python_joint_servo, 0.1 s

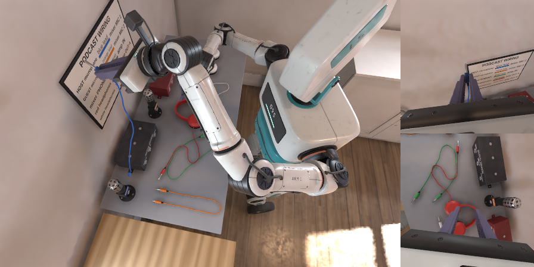R joints 67 57 -54 128 -107 102 12, 431 -240 1006, 31 1 -95, 73 -64 23, 46. L joints 119 4 -64 57 -110 74 30, 640 -60 1433, 79 -40 -47, -45 -89 0, 13. Torso joints 384. Base. Camera 445 365 1854, -5 -45 -89, -99 15 -1
right.servo_j([1.171, 0.998, -0.945, 2.232, -1.863, 1.782, 0.207])
right.gripper.move(0.046)
left.servo_j([2.083, 0.071, -1.119, 0.988, -1.925, 1.297, 0.517])
left.gripper.move(0.013)
torso.move(0.384)
base.move(0.000, 0.000, 0.000)

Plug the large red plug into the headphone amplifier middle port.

left.servo_j([2.083, 0.071, -1.119, 0.989, -1.924, 1.298, 0.517])
left.gripper.move(0.000)
